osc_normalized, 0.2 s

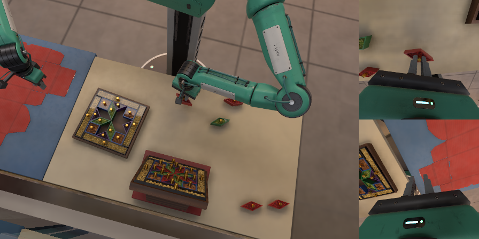R 531 -405 153, 0 0 -100, -8 -100 0, 24. L 326 150 75, 1 0 -100, -19 -98 0, 11. Base. Camera 806 247 1139, -33 -7 -94, -35 93 5

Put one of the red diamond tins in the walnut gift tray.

[0.000, 0.000, 0.000, 0.000, 0.000, 0.000, 0.57, 0.095, -0.150, 0.159, 0.007, 0.010, -0.011, 1.00, 0.000, 0.000, 0.000]
